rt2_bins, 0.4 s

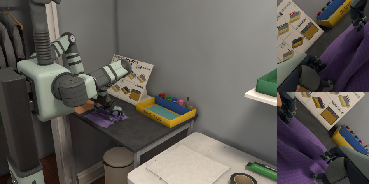R 452 60 13, 2 11 -99, 100 4 2, 40, tips 13 15 104, 18 66 106, 4 69 105, -10 67 102. L 448 217 13, 3 -12 -99, -100 -2 -3, 37, tips 13 -16 104, 18 -65 105, 3 -67 105, -11 -66 103. Base. Camera -347 -1096 757, 60 70 -38, 76 -65 0

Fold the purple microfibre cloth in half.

0 125 128 128 128 128 128 91 128 123 128 128 132 128 128 132 128 128 132 128 126 128 128 128 128 128 81 128 136 128 128 122 128 128 123 128 128 123 128 128 128 128
